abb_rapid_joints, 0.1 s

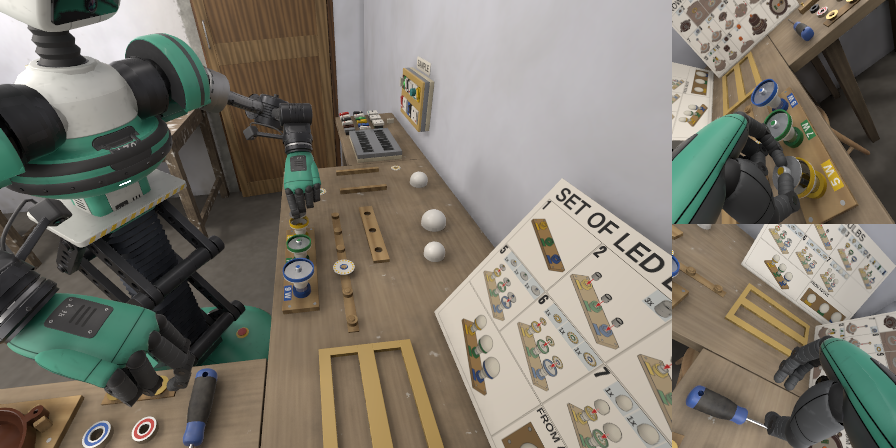R joints 31 43 -1 115 57 -91 -3, 506 -276 955, 1 0 -100, 89 45 1, 32, tips 15 23 124, 24 71 125, 6 70 125, -10 40 66, -22 39 59. L joints 28 58 -25 128 72 -69 -11, 416 149 883, 0 -2 -100, -54 84 -2, 2, tips 18 -34 106, 19 -57 108, 6 -45 62, -11 -43 56, -22 -42 51. Torso joints 225. Base. Camera 797 -351 1297, -40 71 -58, 89 46 -6
T_ROB_R: MoveAbsJ [31.5,42.8,-1.2,115.3,56.7,-91.5,-2.7], vmax, fine, tool0;
T_ROB_R: g_MoveTo 32.0;
T_ROB_R: Set_thumb [14.9,23.4,124.2];
T_ROB_R: Set_index [23.5,70.5,125.5];
T_ROB_R: Set_middle [6.4,70.3,125.5];
T_ROB_R: Set_ring [-9.9,40.2,65.7];
T_ROB_R: Set_little [-21.6,39.2,59.5];
T_ROB_L: MoveAbsJ [28.5,57.9,-25.2,127.7,72.1,-68.9,-11.0], vmax, fine, tool0;
T_ROB_L: g_MoveTo 1.6;
T_ROB_L: Set_thumb [18.0,-34.4,106.0];
T_ROB_L: Set_index [18.7,-56.8,107.9];
T_ROB_L: Set_middle [6.4,-45.2,62.5];
T_ROB_L: Set_ring [-10.5,-43.2,55.6];
T_ROB_L: Set_little [-22.2,-42.4,50.7];
Set_torso [225.2];
Set_base [0.0,0.0,0.0];

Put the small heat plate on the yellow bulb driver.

T_ROB_R: g_MoveTo 32.2;
T_ROB_R: Set_thumb [15.0,23.2,124.2];
T_ROB_R: Set_index [23.5,70.6,125.0];
T_ROB_R: Set_middle [6.4,70.2,125.5];
T_ROB_R: Set_little [-21.4,39.3,59.5];
T_ROB_L: MoveAbsJ [27.5,58.3,-25.5,128.7,69.8,-67.6,-10.9], vmax, fine, tool0;
T_ROB_L: g_MoveTo 0.4;
T_ROB_L: Set_thumb [18.2,-39.2,103.7];
T_ROB_L: Set_index [19.8,-51.4,105.0];
T_ROB_L: Set_middle [6.5,-44.4,63.0];
T_ROB_L: Set_ring [-10.3,-42.6,55.7];
T_ROB_L: Set_little [-21.8,-42.4,50.6];
